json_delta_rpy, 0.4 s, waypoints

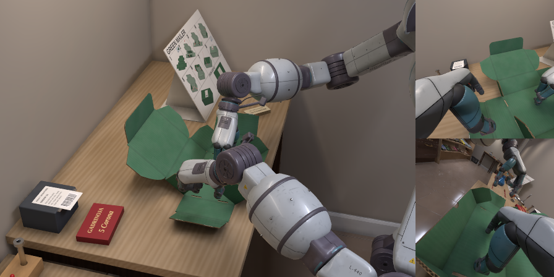R 625 -27 22, 1 0 -100, 11 99 0, 50, tips 21 9 153, 20 105 154, 9 54 91. L 638 222 108, 4 -41 -91, -100 1 -5, 49, tips 22 -11 154, 21 -106 155, 8 -54 93. Base. Camera 326 1342 1028, 21 -81 -54, -97 -26 1

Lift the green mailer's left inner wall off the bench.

{"right": {"position": {"x": -1.6, "y": -1.7, "z": -17.8}, "rotation": {"roll": -0.6, "pitch": 0.6, "yaw": 0.3}, "grip": 0.40, "thumb": {"thumb_x": 0.2, "thumb_y": 1.9, "thumb_z": 0.3}, "index": {"index_x": 1.0, "index_y": 0.3, "index_z": 0.5}, "middle": {"middle_x": 0.0, "middle_y": 0.1, "middle_z": -0.4}}, "left": {"position": {"x": 2.6, "y": 34.5, "z": -7.7}, "rotation": {"roll": -4.1, "pitch": 0.2, "yaw": -0.1}, "thumb": {"thumb_x": 0.7, "thumb_y": -0.4, "thumb_z": 0.2}, "index": {"index_x": -0.1, "index_y": 0.1, "index_z": 0.0}, "middle": {"middle_x": 0.0, "middle_y": 0.2, "middle_z": 0.5}}, "base": {"forward": 0.0, "left": -0.1, "turn_left": 0.0}}
